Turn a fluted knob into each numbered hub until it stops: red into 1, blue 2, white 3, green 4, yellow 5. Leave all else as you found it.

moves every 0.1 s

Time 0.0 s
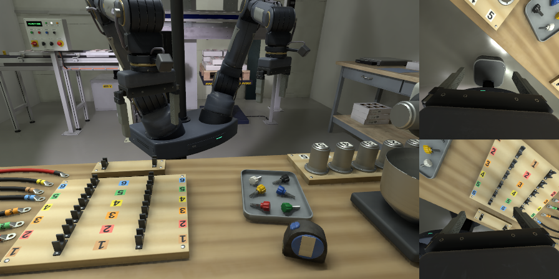C524 R469553384500600500424500436110e428484450 L552553450500600500424500435110e544481528

R500499501500500500460 L500499501
R506501500500504500460
R515503497500510500460
R525506494500519500500
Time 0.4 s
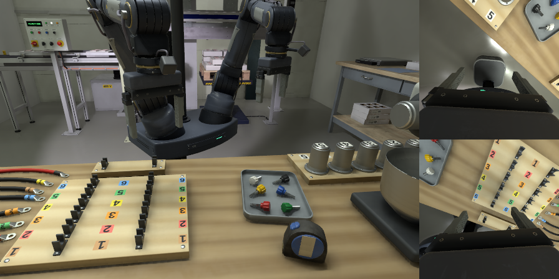C524 R473554382500600500417500445093e430485448 L552553450500600500424500435110e544481527

R532509493500528500460
R534511492499534500460 L500500502
R534511492499538500460
R532510492500539500473
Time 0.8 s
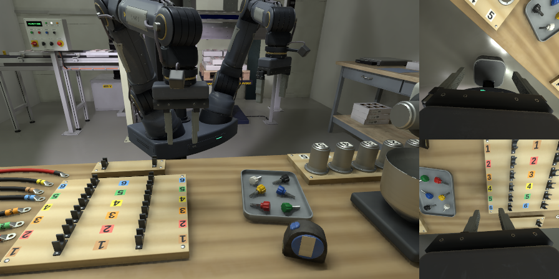C524 R486559379500600500401500487043e439488440 L552553450500600500424500435110e544481528

R531510493500539499500
R530511493499540499500
R528511493499541500500
R527510494500540500500
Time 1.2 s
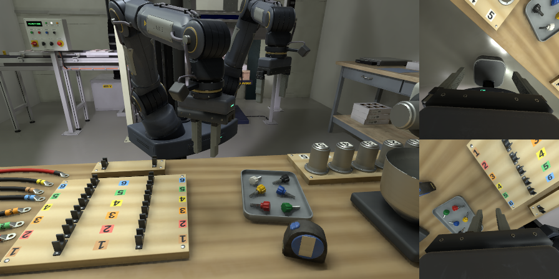C524 R499564375500600500411500545030e450492435 L552553451500600500424500435110e544481528

R527511494500540500500
R527511494500539500500
R527511493499539500500
R529513493499540500500
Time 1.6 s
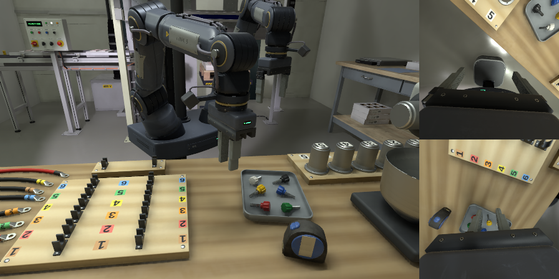C524 R512569372500600501453499588030e462497431 L552553451500600500424500435110e544481528

R529514493499540500500
R531516493500540499500
R532518492500538499500
R529520492499533500500
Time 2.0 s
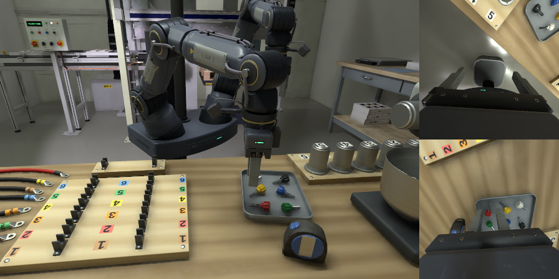C524 R525576368500600501510499599030e476506427 L552553451500600500424500435110e544481528

R526520494499527500500
R518518496499518500500
R511516498500508500500
R505511499
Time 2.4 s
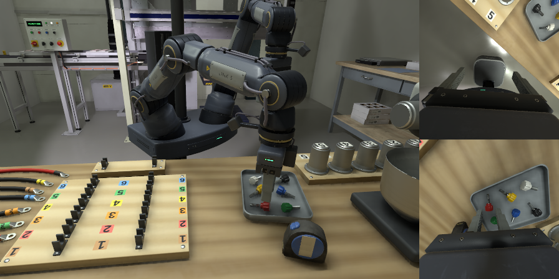C524 R534586365499600501538500593030e484515425 L552553451500600500424500435110e544481528

hold
R499499501499500499500
hold
hold
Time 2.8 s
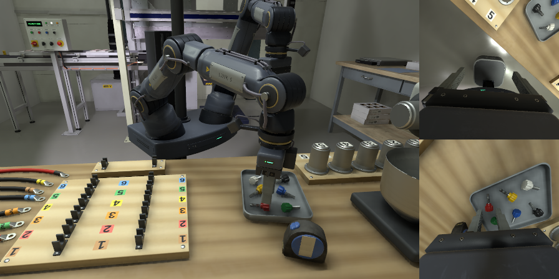C524 R534586365500600500538500593030e484515425 L552553451500600500424500435110e544481528

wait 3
R499499502
hold
hold
R500500501
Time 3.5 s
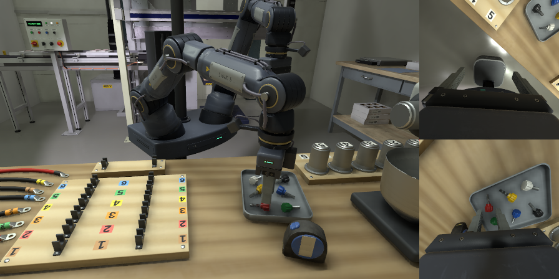C524 R534586365500600500538500593030e484515425 L552553451500600500424500435110e544481528

R499505501500499500500e499505495
R499511501
R499515501500499500500
R500515501
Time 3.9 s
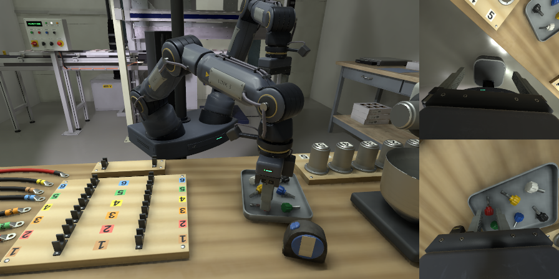C524 R534592365500600500536500593030e483517424 L552553451500600500424500435110e544481528

R500512501
R500507501
hold
R499500501
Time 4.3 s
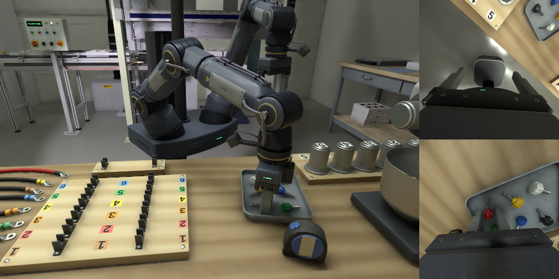C524 R534595365500600500536500593030e484518424 L552553451500600500424500435110e544481528

R499499501500500500470
hold
hold
hold
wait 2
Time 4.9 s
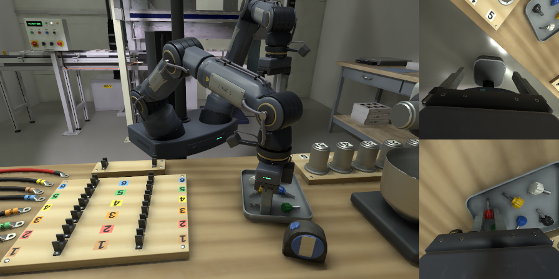C524 R534595365500600500536500593020e484518423 L552553451500600500424500435110e544481528

hold
hold
R500490501
R499480502500499500500
R496476506500495500500
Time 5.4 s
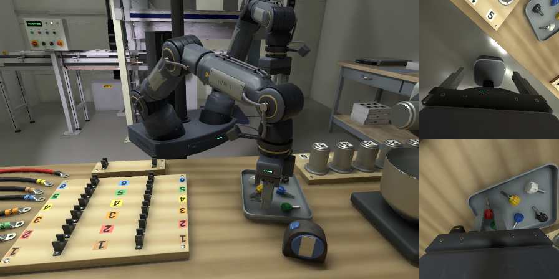C524 R534591366500600500536500593020e483516424 L552553451500600500424500435110e544481528

R492478512500489500500
R488483520500480500500
R484488525500472500500
R482492527500467500500
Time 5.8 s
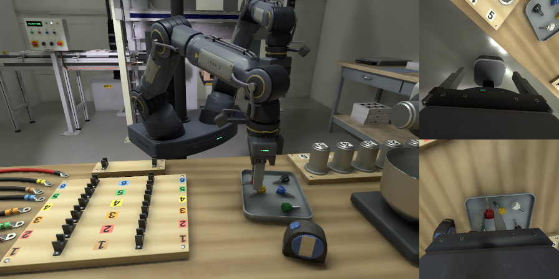C524 R528583374500600500501500600020e476506429 L552553451500600500424500435110e544481528

R483496527500465500500
R483500526500463500500
R483501526501463500500
R483503526501463501500
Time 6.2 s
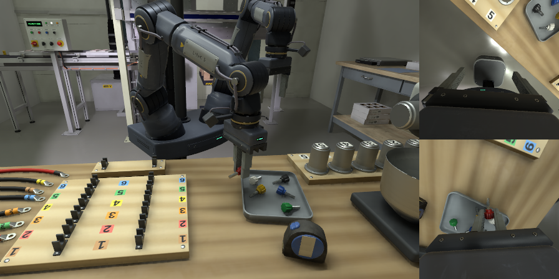C524 R520583386500600500447500585020e466497433 L552553451500600500424500435110e544482528

R483505525500464501500e478490503
R483509526500464500500
R483512526500467500500
R486514523500472500500
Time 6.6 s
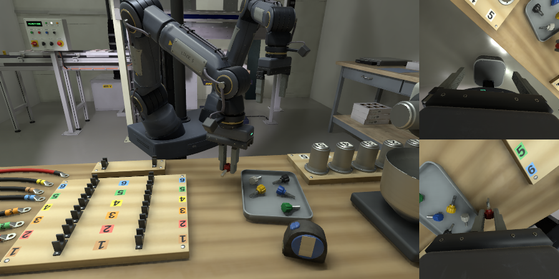C524 R514587396500600500414500552020e456492435 L552553451500600500424500435110e544481528

R489515517500480500500
R493516511501489500500
R496514506
R498509503
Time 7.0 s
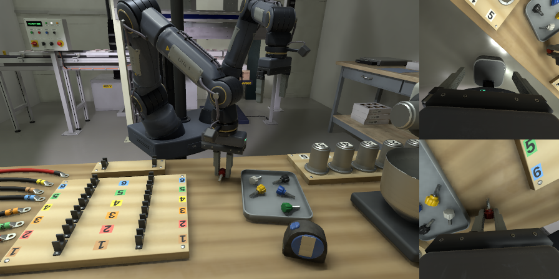C524 R511595401500600500406500534020e455492435 L552553451500600500424500435110e544481528

R499505501
hold
hold
R500499501499500500510
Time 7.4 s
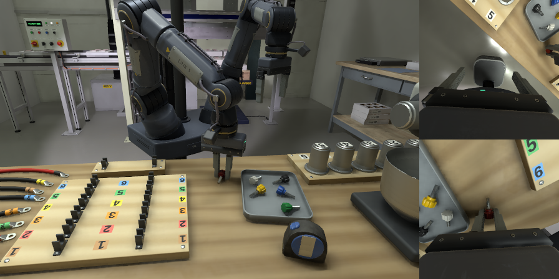C524 R511596401500600500406500534020e455493434 L552553451500600500424500435110e544481528

R500499501499500500507
R500499501500500500500
hold
R499498501
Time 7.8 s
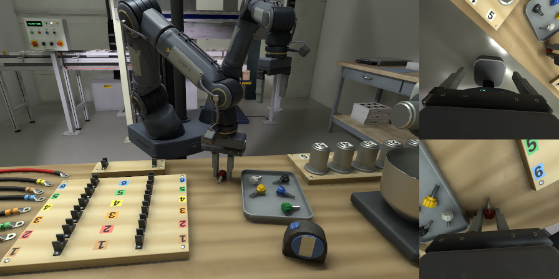C524 R511595401500600500406500534027e455493435 L552553451500600500424500435110e544481528

R499489501
R498478500500499500500 L499500500500500500460
R492470493500494500500 L493502493499503500460
R483467484500488500500 L486506484499507499460
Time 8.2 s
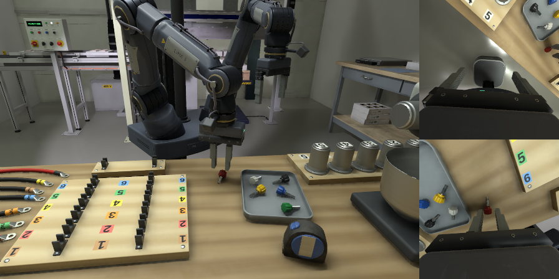C524 R508586398500600500404500528027e452490437 L550554448500600500421500438102e544482526

R471471472500479500500 L476512473498513498500
R463477464500471500500 L469517464497519498460
R458481460500465500500 L465521459496526498460
R456484459500462500500 L463523456495531499460
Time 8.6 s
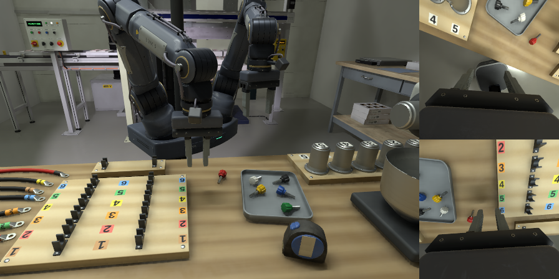C524 R492576382500600500402500482027e442490437 L536562432502600495406500467069e541486513

R455487457500462500500 L461525455494534499500
R458489459500465500500 L462527456493534499500
R463492466499473501500 L464529458493531500500
R468494472499481501500e490511488 L466530461494528501500
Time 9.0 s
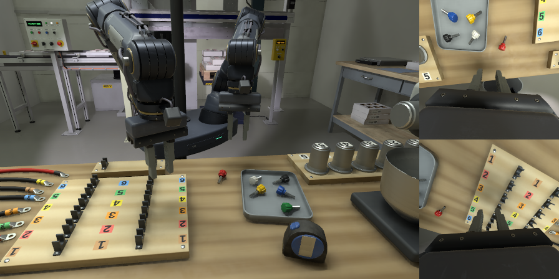C524 R474572365500600500420500440027e436494432 L520574412498599487401500515030e537496497

R477496480499489501500 L472528468496522501500
R485498487 L479525475497515501500
R493499495 L487520484498508501500
R498499500500500500500 L494515492
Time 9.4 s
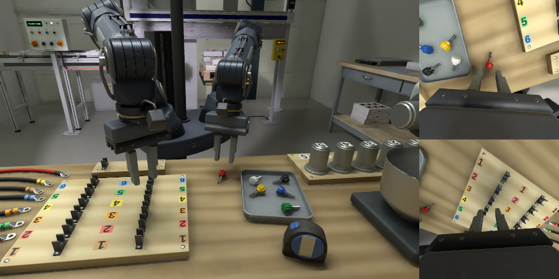C524 R468572360500600500424500435027e434497429 L511585403494599485406500534030e534506486

L498508498
R500499501 L500502500499500500500
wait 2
L500499502
hold
R501498502
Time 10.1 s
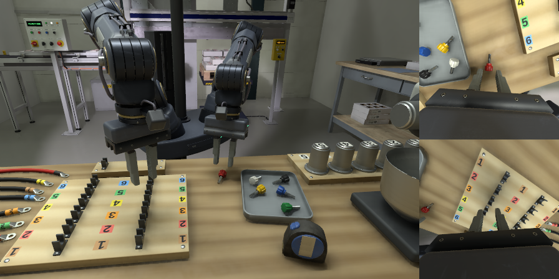C524 R468572360500600500424500435027e434497429 L511586402494599484406500534030e533507485

hold
hold
hold
L500505500
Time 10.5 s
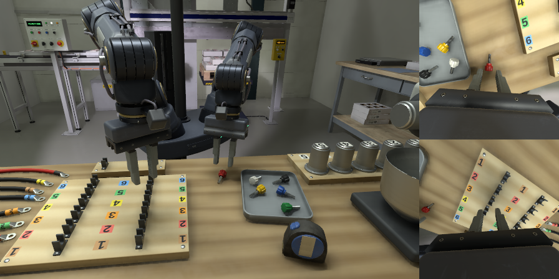C524 R468571360500600500424500435027e434497429 L511587402494599484406500534030e533507485

L500512498
L500516498
L499516499
L499511500
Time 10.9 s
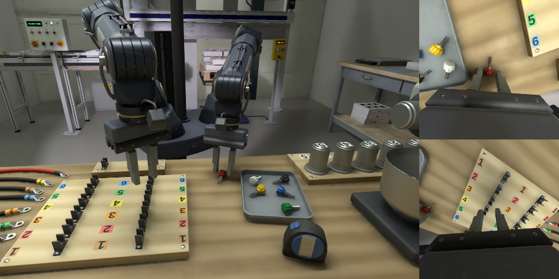C524 R468571360500600500424500435027e434497429 L511593401494599484406500534030e533510483

L499507500
hold
L500500501
L501499501499500500470
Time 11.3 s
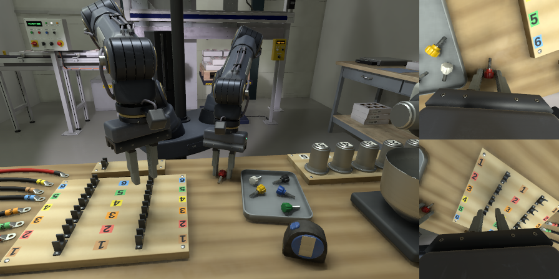C524 R468571360500600500424500435027e434497429 L511595400494599484406500534030e533511482

hold
L500499501
hold
hold
hold
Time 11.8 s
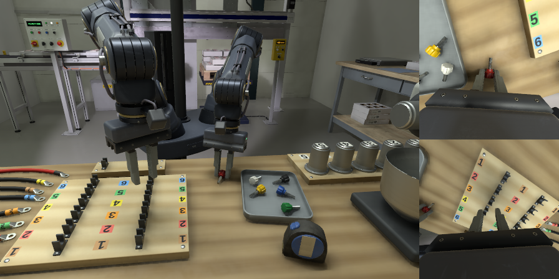C524 R468571360500600500424500435027e434497429 L511595400494598483406500534020e533511482

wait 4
L500498503
hold
hold
hold
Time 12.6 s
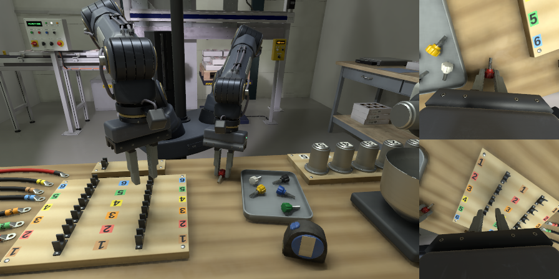C524 R468571360500600500424500435027e434497429 L511595401494598483406500534020e533510482

L500489501
L503478502
L517470508499499500500
L532469514499498500500
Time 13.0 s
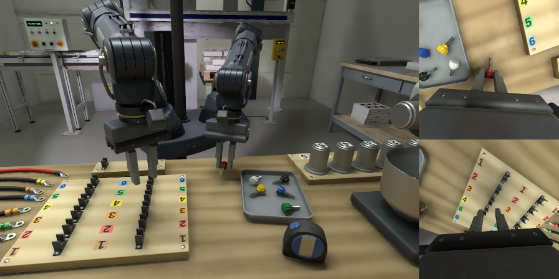C524 R468571360500600500424500435027e434497429 L512589401494598483406500534020e535507485

L546473520498496499500
L553481522498496499500
L557486523497495499500
L559488523497495498500
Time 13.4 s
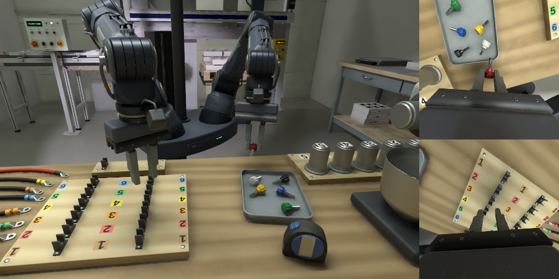C524 R468571360500600500424500435027e434497429 L536578410496598479404503527020e546498498

L560490523497494498500
L558492522497494498500
L560493522496494497500
L560494522496493497500
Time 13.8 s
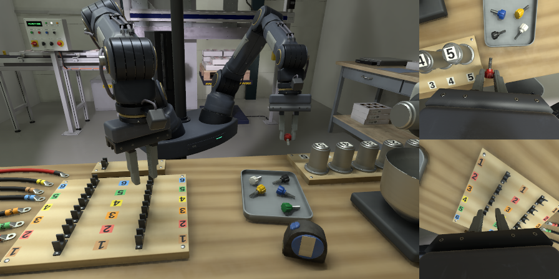C524 R468571360500600500424500435027e434497429 L562574420502596473402507519020e556494510

L559495521497493498500
L561496520497493497500
L561496519496493497500
L562497520496493497500
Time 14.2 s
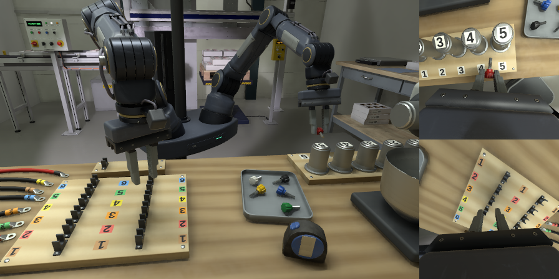C524 R468571360500600500424500435027e434497429 L589573428509595469401512507020e563493518

L560499518496494497500
L561499516496494497500
L563500516497494497500
L563502514497495497500
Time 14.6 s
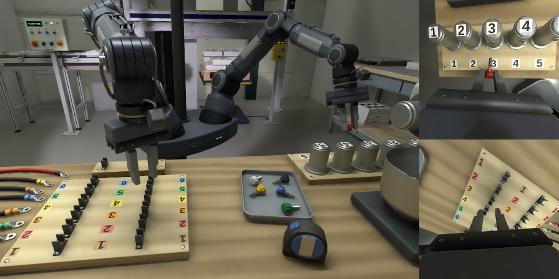C524 R468571360500600500424500435027e434497429 L617573435515593465401516497020e571498522

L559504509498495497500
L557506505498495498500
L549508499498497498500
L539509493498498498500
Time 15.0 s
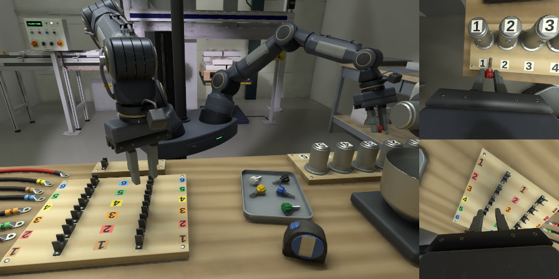C524 R468571360500600500424500435027e434497429 L641575437520591464402518491020e580509518

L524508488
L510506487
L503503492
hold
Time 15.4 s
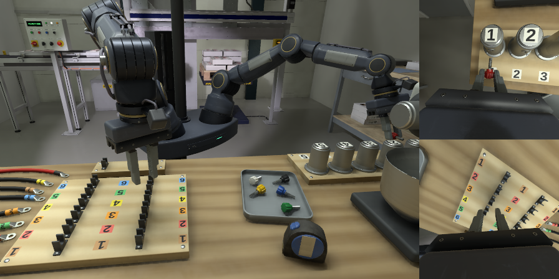C524 R468571360500600500424500435027e434497429 L648578432521591463402519490020e583518512

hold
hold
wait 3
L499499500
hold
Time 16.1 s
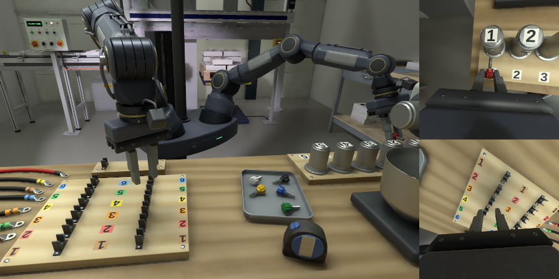C524 R468571360500600500424500435027e434497429 L648579431521590463402519490020e583518512

hold
hold
L499500502504498497500
L499500502509497493500
L499500502511497492500
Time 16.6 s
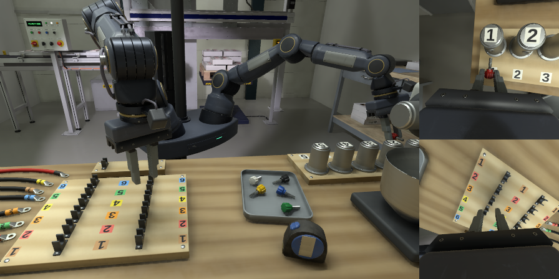C524 R468571360500600500424500435027e434497429 L648579432527591470404524489020e581517509

L499500502510497492500
L499500502506498495500
hold
hold
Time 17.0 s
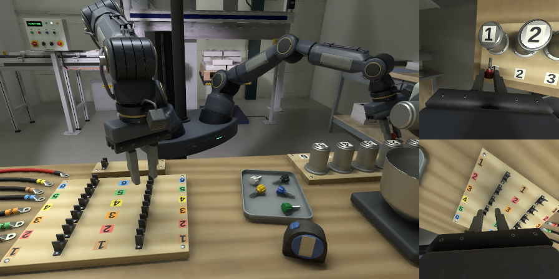C524 R468571360500600500424500435027e434497429 L648579432534592479406532489020e578517505

hold
L501499497500500500500
L502499493
L501500493
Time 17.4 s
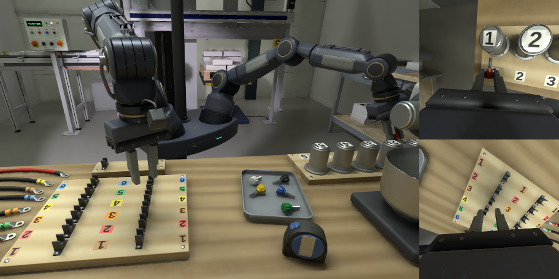C524 R468571360500600500424500435027e434497429 L648579430534592479406532489020e578519503

L501500496
L500500498
L500499498
L499499497
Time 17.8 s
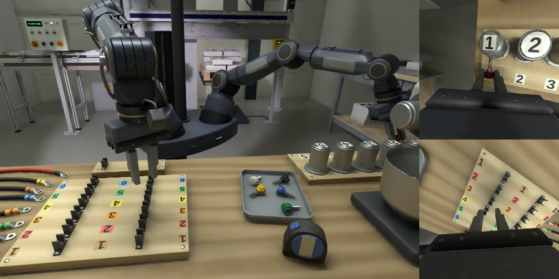C524 R468571360500600500424500435027e434497429 L649579428534592479406532489020e578522501

L500499497501500499500
L500499499501500492500
L500498501501500485500
L500498501502500482500
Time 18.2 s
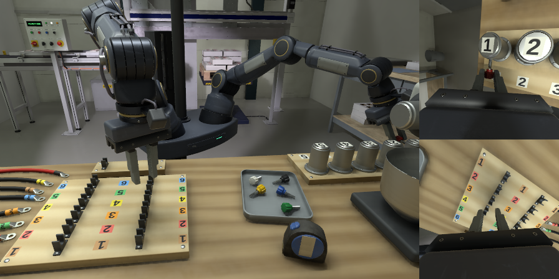C524 R468571360500600500424500435027e434497429 L649579427545587481411543490020e575518500

L500498501502500482500
L500499501502500482500
L500499501501500484500
L499499503501500491500
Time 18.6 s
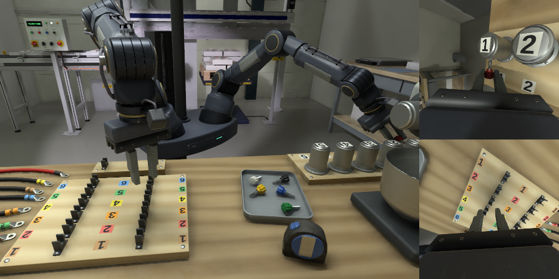C524 R468571360500600500424500435027e434497429 L649579427568572484427567491020e566511497

L498499505500500497500
L498499506
hold
L498499505
hold
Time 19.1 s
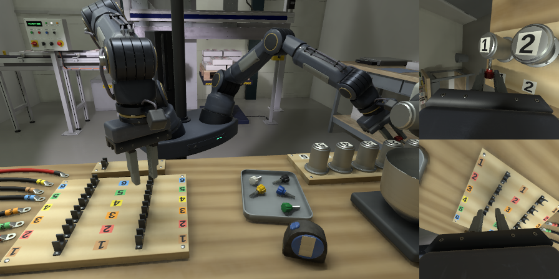C524 R468571360500600500424500435027e434497429 L649579427569571483427568491020e564510496

hold
L499499503
L500499501500500500510
L500499501500500500505
hold
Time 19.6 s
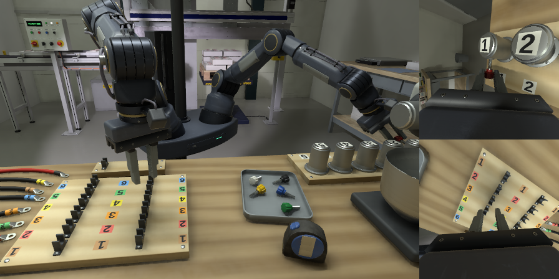C524 R468571360500600500424500435027e434497429 L649579427569571483427568492020e564511496

L500499502
hold
hold
L500500501499500501500
L501502500497501507500
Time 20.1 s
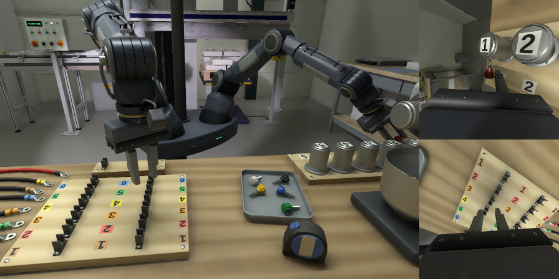C524 R468571360500600500424500435027e434497429 L649579427568571483427568491025e564511496

L501502500494502512500
L501501501493503515500
L499500500493504515500
L499500500492504515500
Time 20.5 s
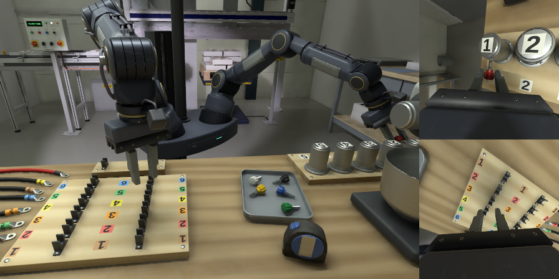C524 R468571360500600500424500435027e434497429 L650580427552582474414551489025e573513503

L499499500492504515500
L502496498492504515500
L505495495493503514500
L507503496495502509500
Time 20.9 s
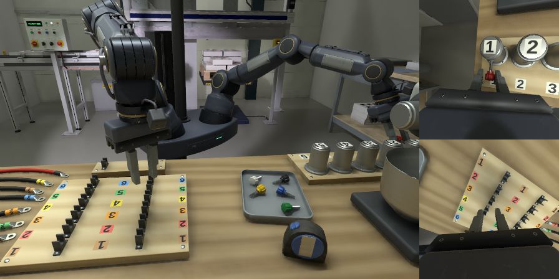C524 R468571360500600500424500435027e434497429 L650579426530588463405528490027e582520507

L509512498
L511519501
L510520501
L503514501
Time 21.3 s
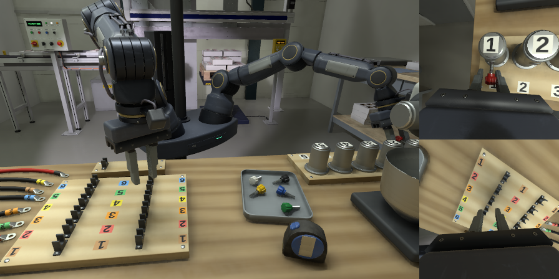C524 R468571360500600500424500435027e434497429 L651585425526588460404525491027e585525507

L495506500
L491494500
L491483500
L491478500
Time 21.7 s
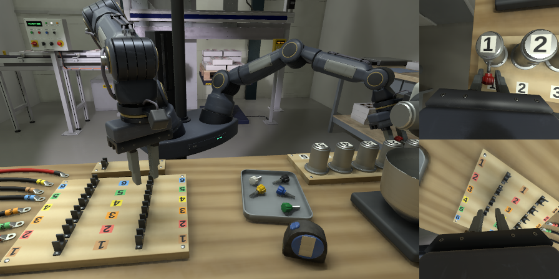C524 R469571360500600500424500435027e434497429 L650585425528587460404526490026e583521508

R499499501 L492478500
L500484501
L508492501
L510506502
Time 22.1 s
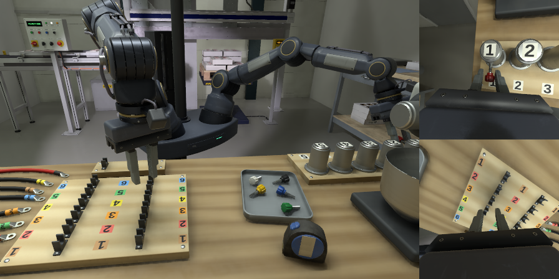C524 R468571360500600500424500435027e434497429 L649579425528587460404526490026e583521507

L510515502
R501499501 L511521502
L510521502
R500499502 L502513501
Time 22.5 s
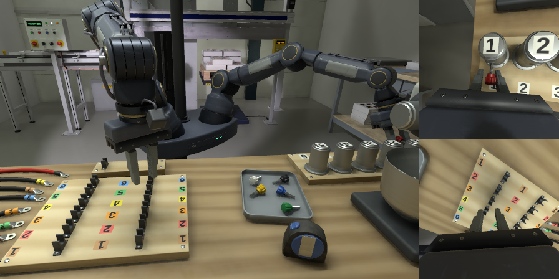C524 R468571360500600500424500435027e434497429 L651586425527588460404525490027e585525507

L494505500
R499499501 L491494500
L492483500
R499499501 L491477500
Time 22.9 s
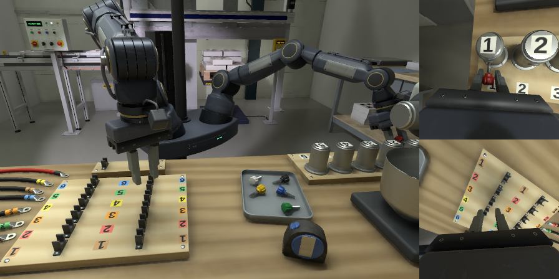C524 R469571360500600500424500435027e434497429 L650586424528587460404526490026e583522507

L492478500
L500484501
L508493501
R500499501 L510505502
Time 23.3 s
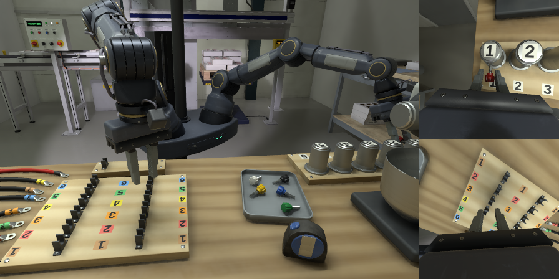C524 R468571360500600500424500435027e434497429 L649579424528587460404526490026e583521507

L510515502
L511521503
R500500501 L510520503
L502514502
